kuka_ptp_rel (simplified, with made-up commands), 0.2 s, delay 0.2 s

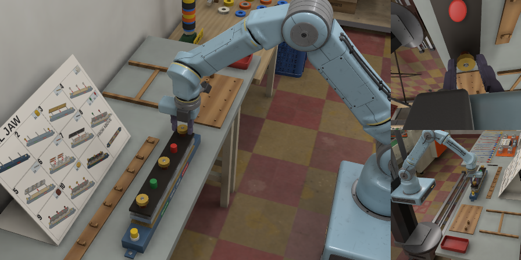R joints -6 36 -4 94 -13 58 -105, 600 29 110, 0 0 -100, 100 0 0, 34. Torso joints 505. Base. Camera 238 988 1003, 25 -71 -66, -94 -33 0

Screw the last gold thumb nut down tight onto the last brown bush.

PTP_REL {A1 0.91, A2 0.09, A3 1.25, A4 -0.17, A5 -1.12, A6 0.10, A7 -4.48}
